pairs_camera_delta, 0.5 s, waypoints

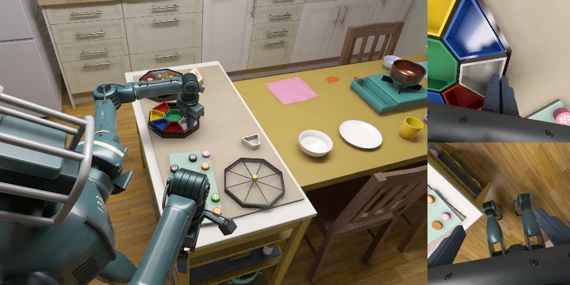R -55 231 739, -5 71 70, -18 68 -71, 110. L -97 -70 1337, -5 71 70, 74 50 -45, 2. Base. Camera 937, 5 -71 -70

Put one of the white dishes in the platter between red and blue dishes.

R: position x=+0 y=+0 z=+0 | L: position x=-1 y=+1 z=+1 rotation rx=-0.1 ry=-0.2 rz=+0.1 grip=-2 | base forward=+0 left=+0 turn_left=+0.0
